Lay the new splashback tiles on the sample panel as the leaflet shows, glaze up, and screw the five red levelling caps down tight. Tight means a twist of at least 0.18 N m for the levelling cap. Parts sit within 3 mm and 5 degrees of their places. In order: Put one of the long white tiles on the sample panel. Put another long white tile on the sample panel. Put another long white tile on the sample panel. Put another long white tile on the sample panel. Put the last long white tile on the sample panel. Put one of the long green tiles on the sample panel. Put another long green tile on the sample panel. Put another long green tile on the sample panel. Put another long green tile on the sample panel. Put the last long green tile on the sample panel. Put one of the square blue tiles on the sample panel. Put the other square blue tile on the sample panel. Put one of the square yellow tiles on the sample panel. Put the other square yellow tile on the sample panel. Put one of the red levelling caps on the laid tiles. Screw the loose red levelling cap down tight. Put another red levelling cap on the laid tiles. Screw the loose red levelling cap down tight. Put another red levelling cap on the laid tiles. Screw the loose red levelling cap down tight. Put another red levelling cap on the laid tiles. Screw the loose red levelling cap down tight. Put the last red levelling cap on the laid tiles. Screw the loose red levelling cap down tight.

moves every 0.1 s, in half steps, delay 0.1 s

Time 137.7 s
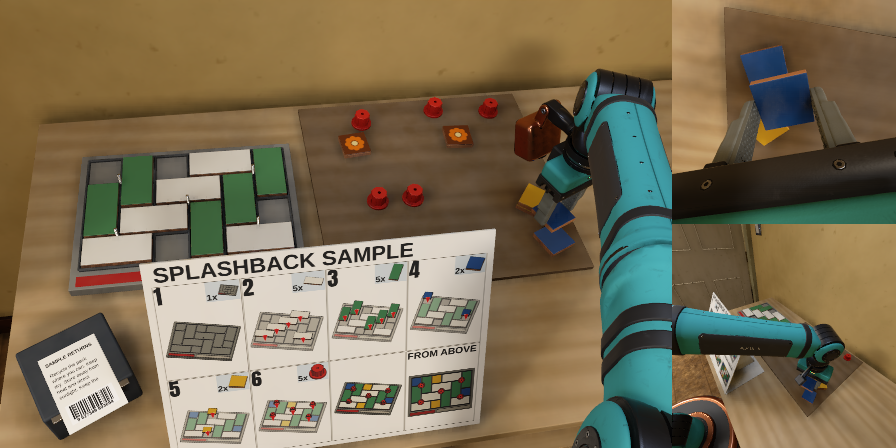C553 R594700408499600500414499449049

R332492509501516503500
R319496510500518504500
R313496509500520504500
R310496510502520505500
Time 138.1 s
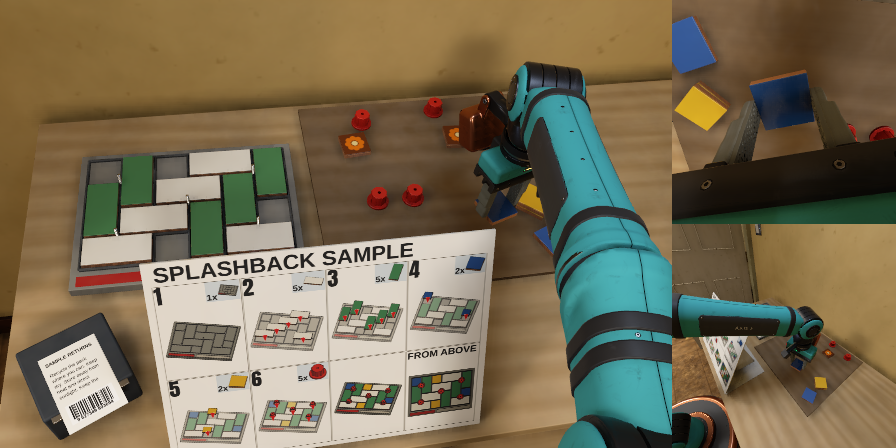C553 R568699410498600500410498457049

R309496510502520505500
R307496510502520505500
R307498511500520506500
R307498511500520506500
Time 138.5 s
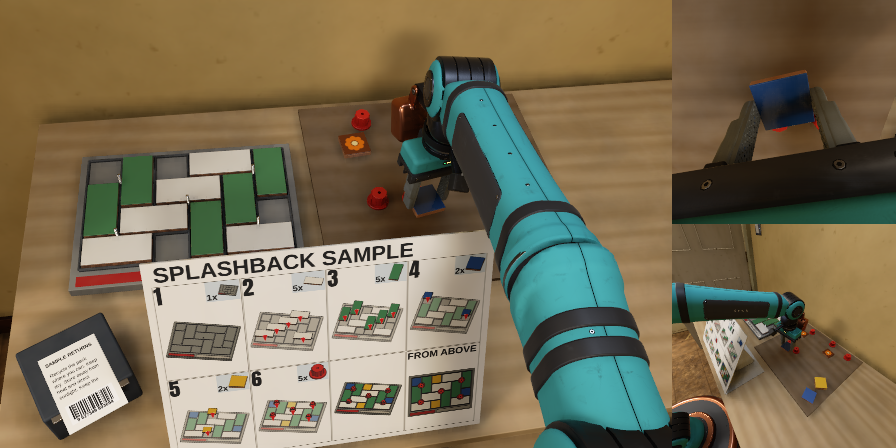C553 R539699412497600500406497466049

R307498510500520506500
R310498510501518504500
R314500509503518505500
R321508510501518504500
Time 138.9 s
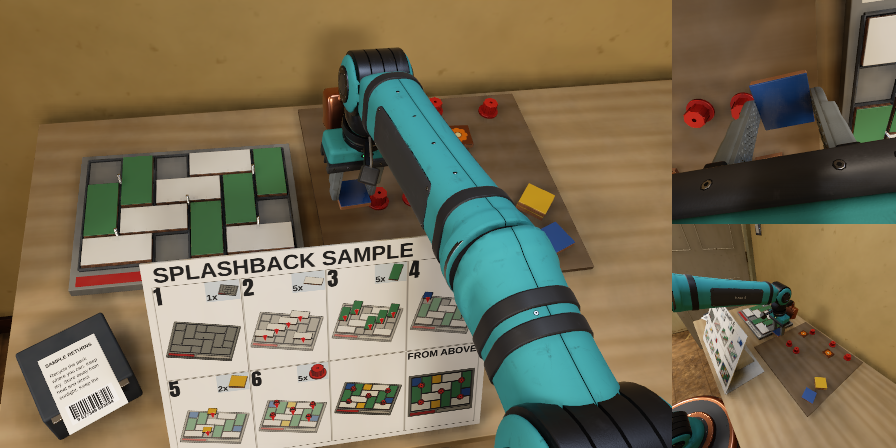C553 R510699414495600501403495476049

R343518509501516504500
R374530507501514504500
R415534506
R451532503
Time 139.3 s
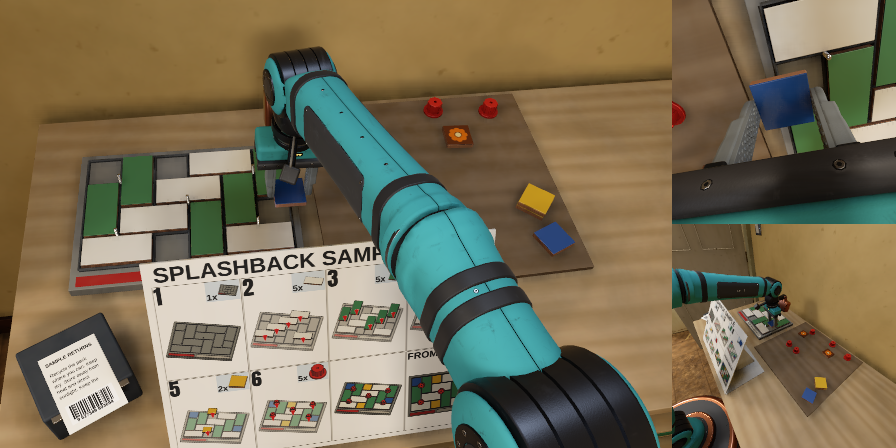C553 R489703415494600502402494484049

R477522502
hold
hold
hold
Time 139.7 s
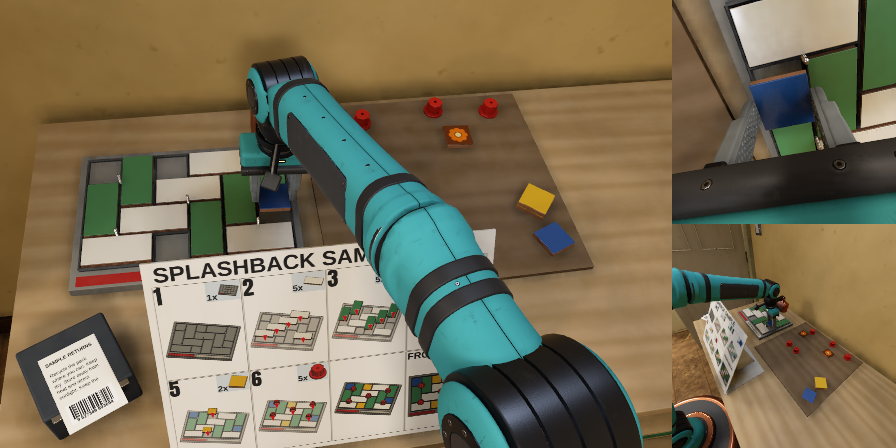C553 R486706415493600502401493484049

R500498498
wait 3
R502498498
hold
hold
R502506498
R502516500
R502528500
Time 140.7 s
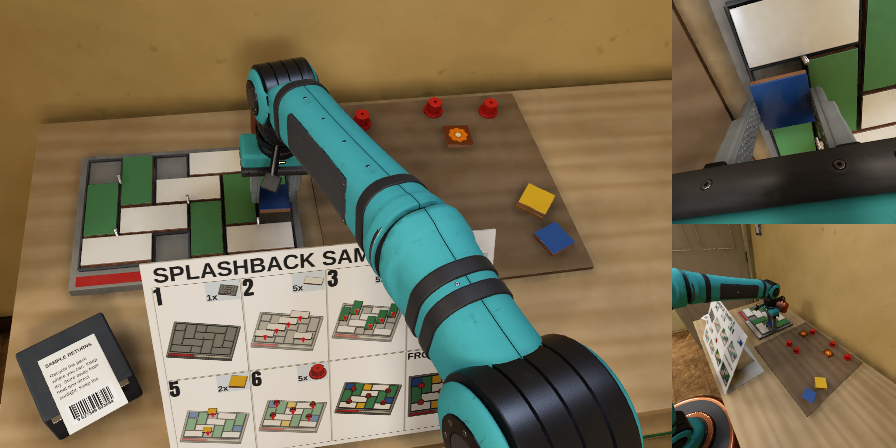C553 R486707415493600502401493484049

R500532500
R500530498
R500524498
R502516498
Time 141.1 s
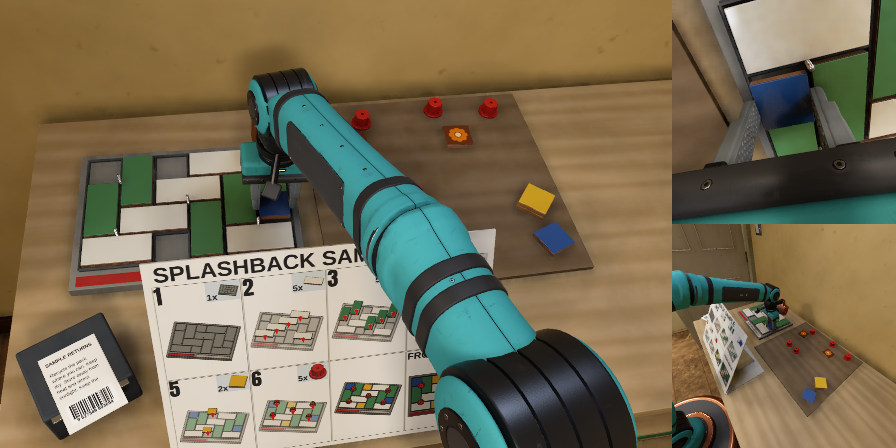C553 R486712415493600502401493484049

R503508496
R503504496496500499500
R502502498494500499500
hold
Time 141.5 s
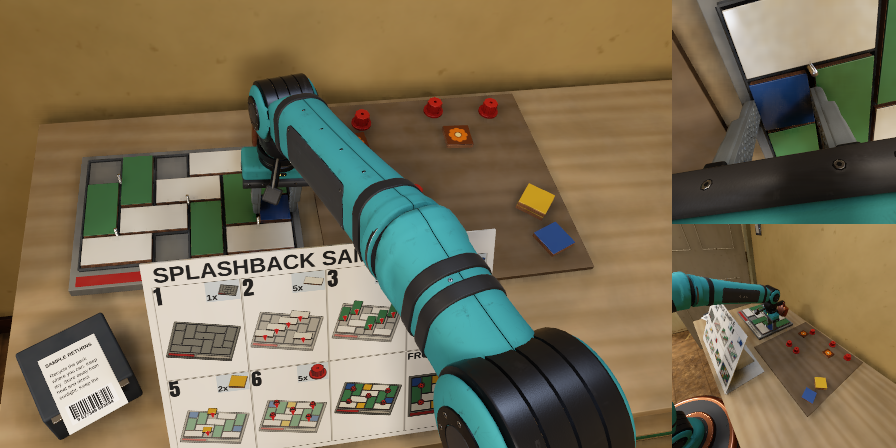C553 R486713415493600501401493485049

R502498498496500499500
R502498498
hold
hold
R502498498500500500514
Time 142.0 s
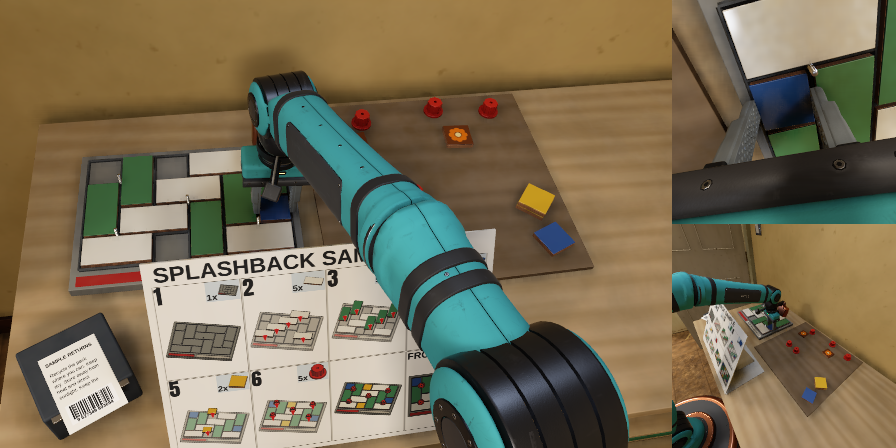C553 R486714415493600499401493485049

R502498498500500500508
hold
R500488498
R502474498
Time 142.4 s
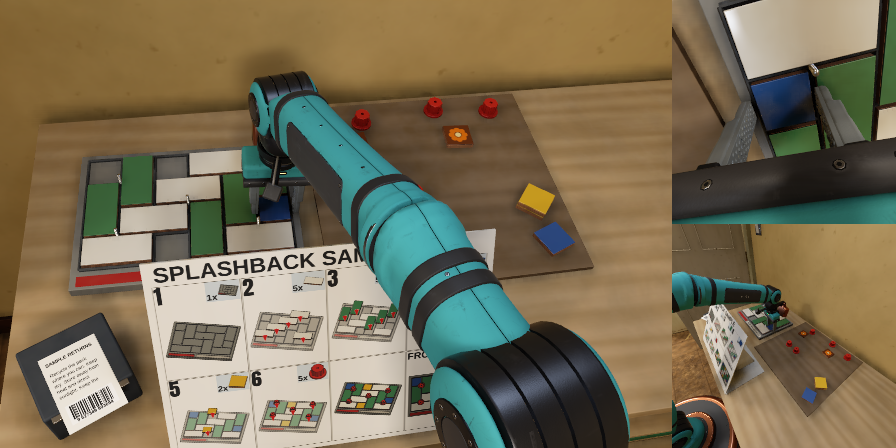C553 R486714415493600499401493485057

R506448499
R518428499500498500500
R557424495500494500500
R601432491500490498500
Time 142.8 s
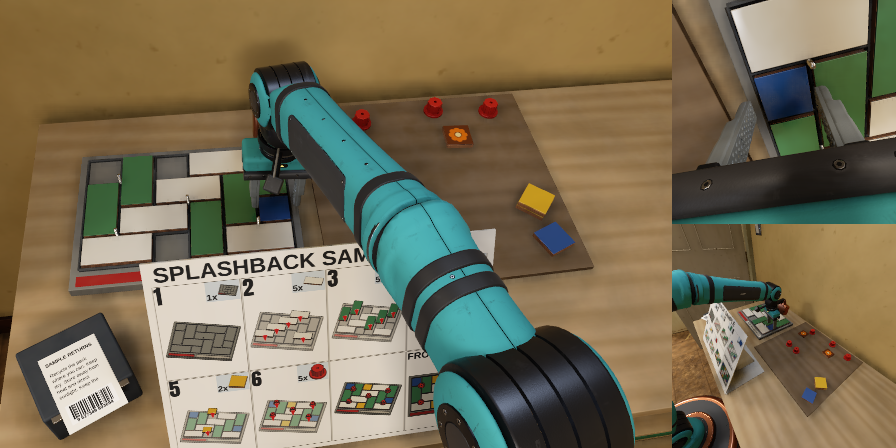C553 R487706415493600499401493484057

R642452489500486498500
R665470487500484498500
R678486486501482496500
R684494485501482496500
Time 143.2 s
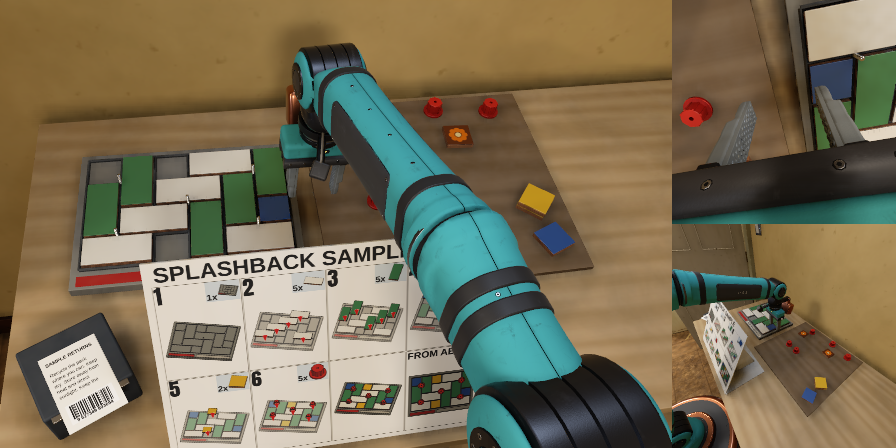C553 R508699414494600499403494477057

R685498486501482496500
R687498485501480496500
R686498485501480496500
R686498485502480494500
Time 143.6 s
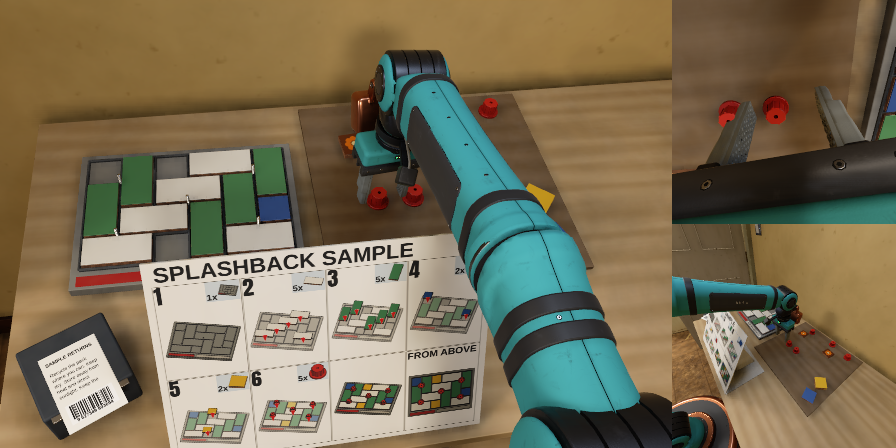C553 R536699412495600499406495468057

R686498486502480494500
R686500486502482494500
R686500487502482494500
R684500486502482496500
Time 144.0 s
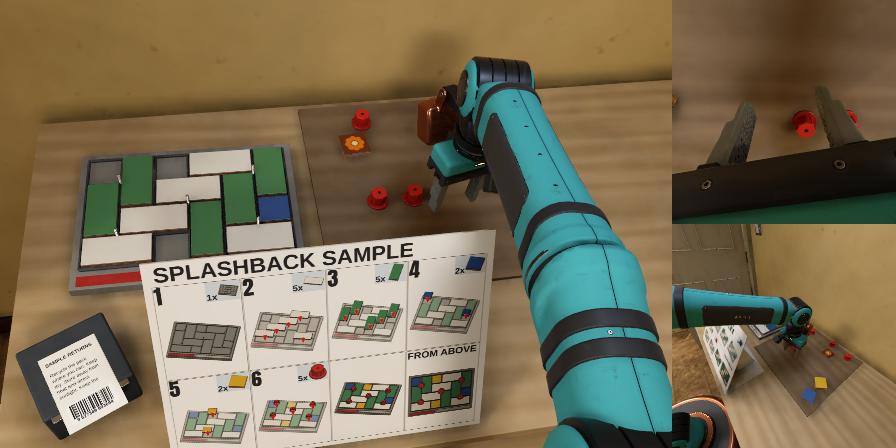C553 R565699410497600499409497458057

R680504486500482496500
R671510486500482496500
R647524488500484496500
R618534491500488496500
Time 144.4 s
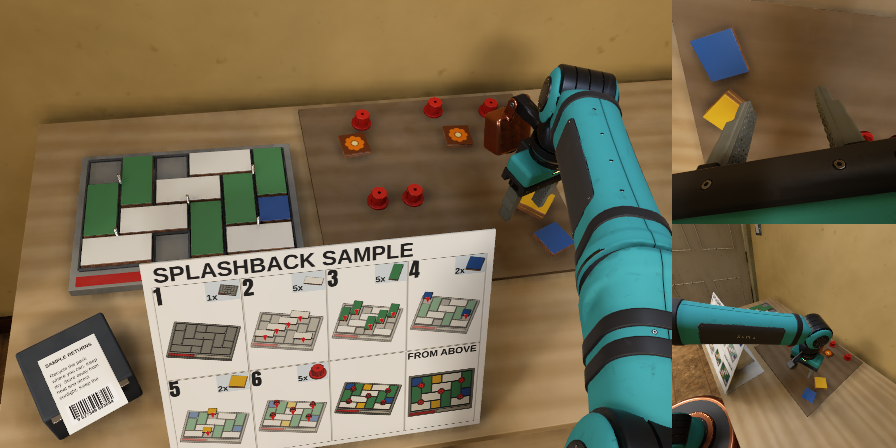C553 R592700408498600499414498450057

R577538492502492497500
R545534495
R521524497
R507512497499498497500
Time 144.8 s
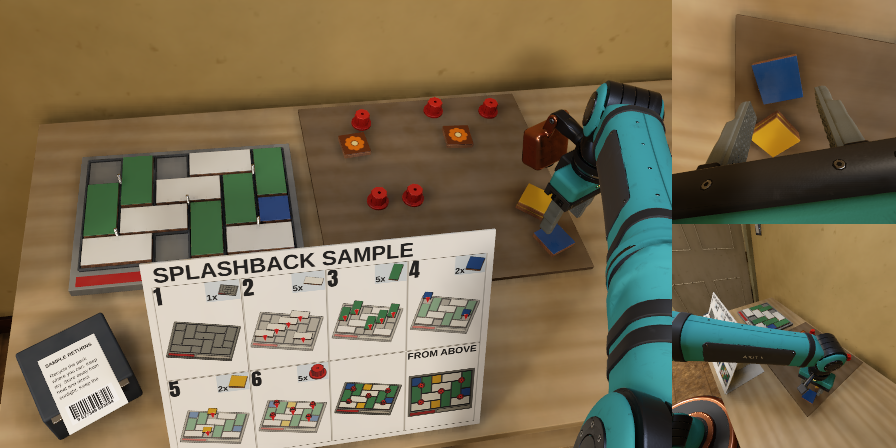C553 R604705407499600500416499446057

hold
hold
hold
hold
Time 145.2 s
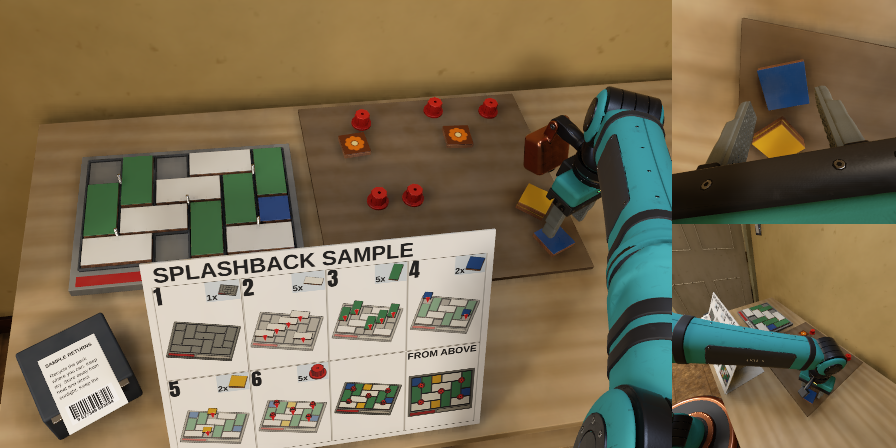C553 R605707407500600500416500445057

hold
R498498499
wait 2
R497508498502504501500
R497518498502506501500
R498532496
R499538497500504500500
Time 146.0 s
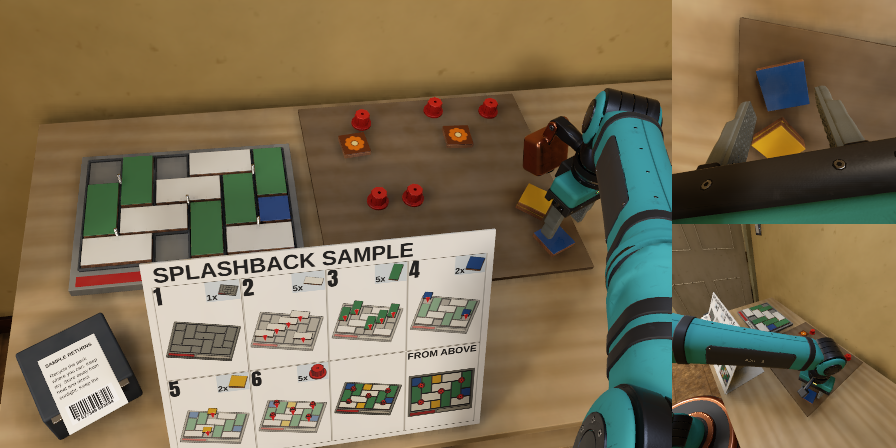C553 R604709407500600500415500447057

R499538497
R498532499
R498524496
R499514497
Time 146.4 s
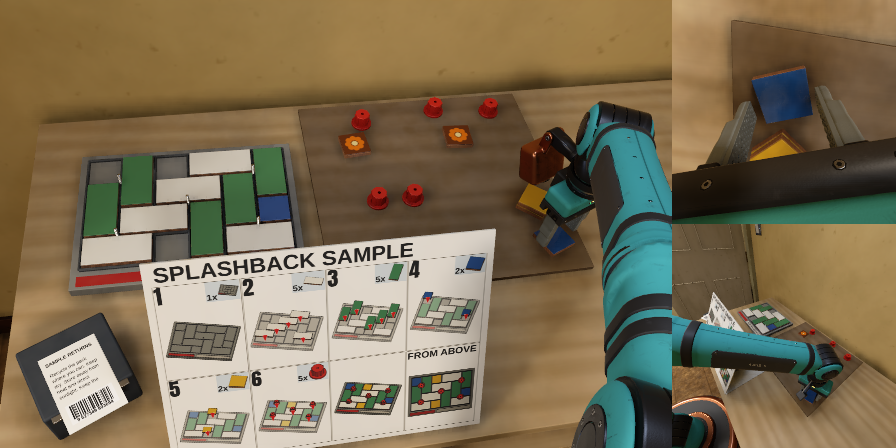C553 R604715407500600500415500448057

R499506497
hold
hold
R498498499500500500483
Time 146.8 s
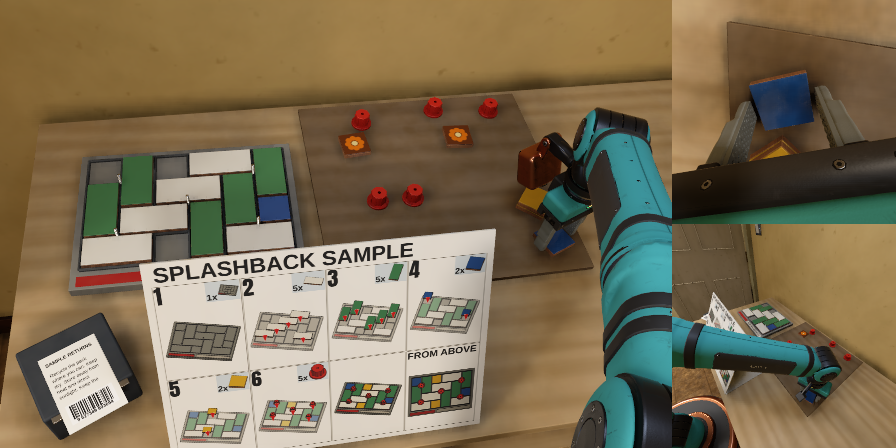C553 R604716407500600500415500448057

hold
hold
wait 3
R499484497
R499468497
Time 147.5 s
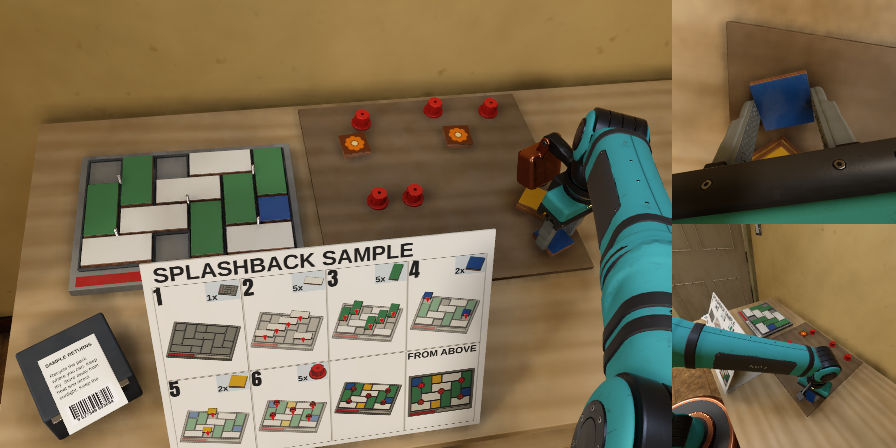C553 R604716407500600500414500448049

R499448497
R499434497
R499436497
R498446499
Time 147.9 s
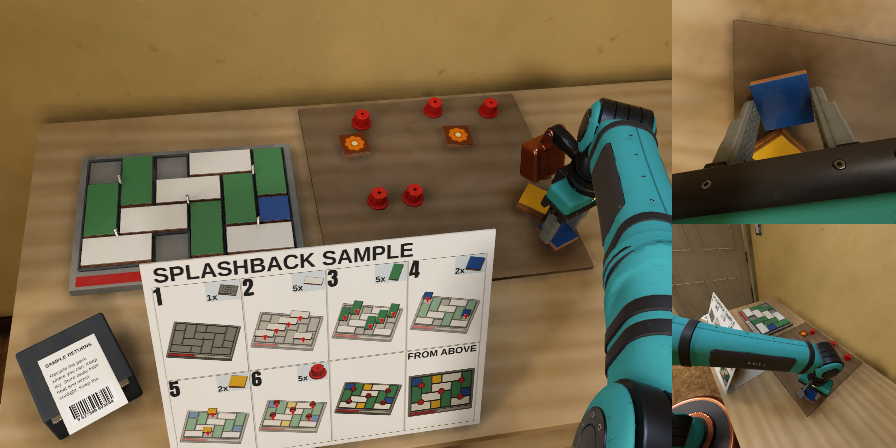C553 R604709407500600500415500448049

R498464499
hold
hold
hold
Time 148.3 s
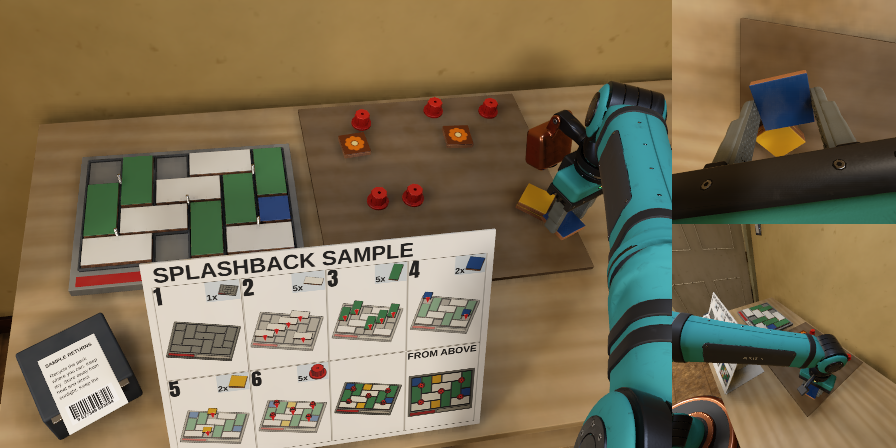C553 R604704407500600500415500448049

hold
R494488499
R485480498500502500500
R461474502
R433472506501504498500
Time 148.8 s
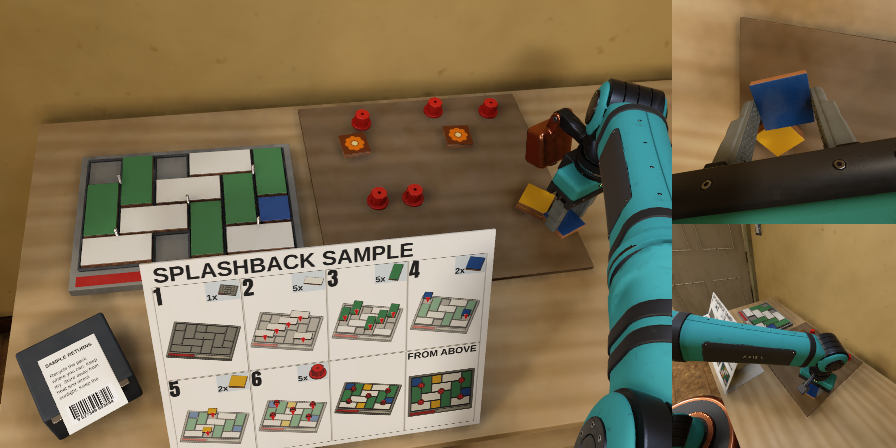C553 R603702407500600500414500449049

R398476511501506498500
R368482515503508499500
R347488517503510499500
R332492520503510499500
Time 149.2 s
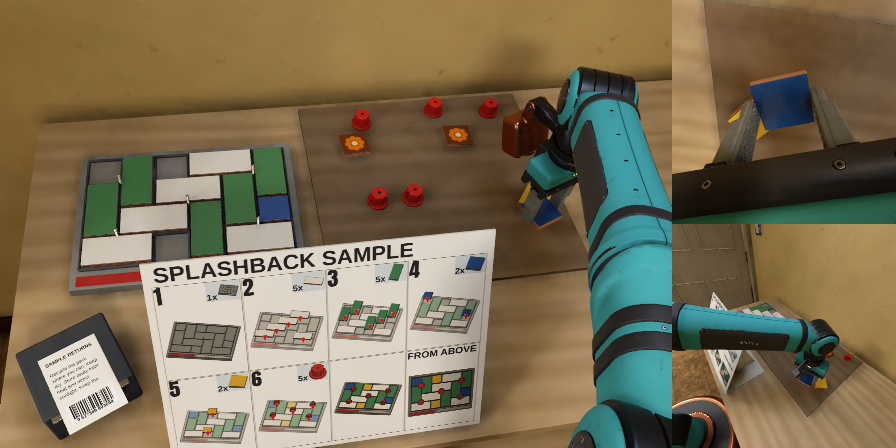C553 R588699409501600500413501451049

R325496520502510501500
R320496520502510501500
R318498521502510501500
R318498521503510499500
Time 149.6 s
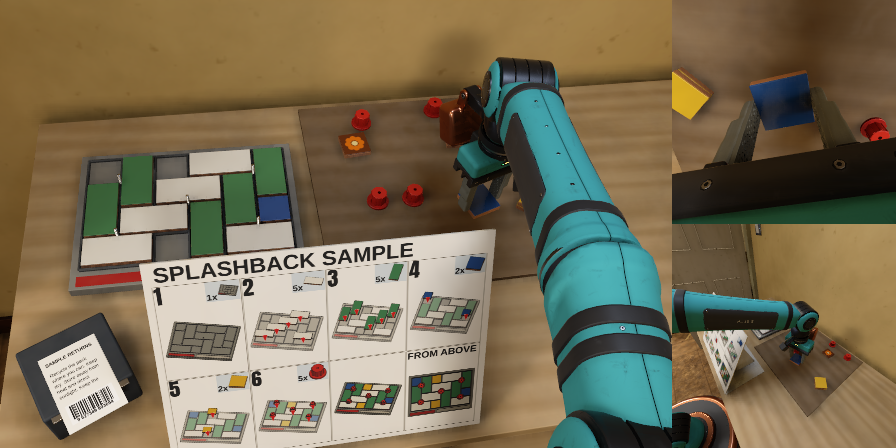C553 R562699413502600501410502456049

R317498521503510499500
R319498520502510501500
R317496521502510501500
R318498522502510501500
